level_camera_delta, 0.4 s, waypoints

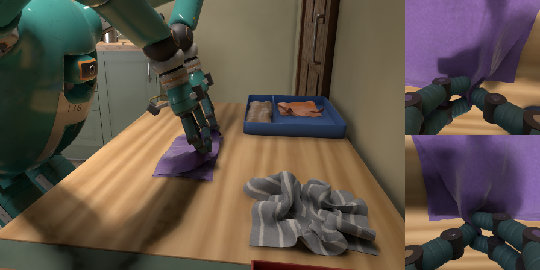R -2 267 693, 35 93 -5, 16 0 99, 0, tips 0 -4 141, 12 7 144, -12 2 143. L 24 266 851, 35 93 -6, 17 0 99, 0, tips 0 6 143, 12 -9 145, -12 -8 145. Base. Camera 318, 0 32 95, 100 1 0

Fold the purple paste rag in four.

R514508497500500499500t500520486i500481490m500485492 L514508497500500499500t500476484i500523488m500521489 B500500500
